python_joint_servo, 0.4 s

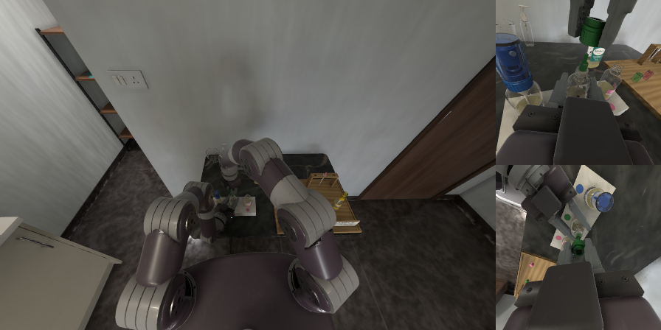R joints -27 41 25 73 0 41 -96, 476 26 182, 0 0 -100, 84 55 0, 25. L joints -13 64 52 78 -17 -94 -5, 477 27 93, 85 -50 -18, -50 -86 0, 39. Torso joints 760. Base. Head -6 49. Camera 21 -7 888, 66 -7 -75, -10 -100 0
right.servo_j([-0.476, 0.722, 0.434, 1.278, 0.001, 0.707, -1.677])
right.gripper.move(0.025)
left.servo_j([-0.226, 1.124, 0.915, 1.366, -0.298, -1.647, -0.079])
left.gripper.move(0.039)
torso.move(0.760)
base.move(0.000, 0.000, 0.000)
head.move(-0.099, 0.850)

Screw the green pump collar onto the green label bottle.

right.servo_j([-0.479, 0.766, 0.449, 1.258, 0.002, 0.657, -1.692])
right.gripper.move(0.000)
left.servo_j([-0.226, 1.125, 0.916, 1.365, -0.299, -1.646, -0.082])
left.gripper.move(0.029)
